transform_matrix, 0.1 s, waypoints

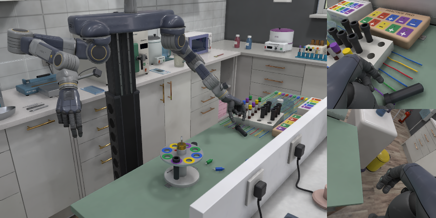R 379 -439 246, 0 0 -100, 92 -39 0, 45, tips 15 17 124, 24 77 125, 7 77 126, -10 40 66, -21 39 60. L 399 375 60, 39 -16 -91, -37 -93 0, 26, tips 15 -18 125, 15 -75 126, 6 -43 75, -10 -40 66, -21 -39 59. Base. Camera 1278 -729 677, -75 54 -38, 59 80 -2
right matrix: 0.392 0.920 0.001 0.379 0.920 -0.392 0.002 -0.439 0.002 0.000 -1.000 0.246; gripper: 0.045; thumb: 0.015 0.017 0.124; index: 0.024 0.077 0.125; middle: 0.007 0.077 0.126; ring: -0.010 0.040 0.066; little: -0.021 0.039 0.060
left matrix: 0.843 -0.370 0.391 0.399 -0.336 -0.929 -0.156 0.375 0.421 0.000 -0.907 0.060; gripper: 0.026; thumb: 0.015 -0.018 0.125; index: 0.015 -0.075 0.126; middle: 0.006 -0.043 0.075; ring: -0.010 -0.040 0.066; little: -0.021 -0.039 0.059
base: 0.000 0.000 0.000

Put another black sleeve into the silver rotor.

right matrix: 0.392 0.920 0.000 0.379 0.920 -0.392 0.002 -0.440 0.002 0.000 -1.000 0.245; gripper: 0.046
left matrix: 0.845 -0.370 0.386 0.398 -0.337 -0.929 -0.152 0.375 0.415 -0.002 -0.910 0.044; gripper: 0.025; thumb: 0.015 -0.018 0.124; index: 0.014 -0.075 0.126; ring: -0.010 -0.041 0.066; little: -0.021 -0.039 0.060
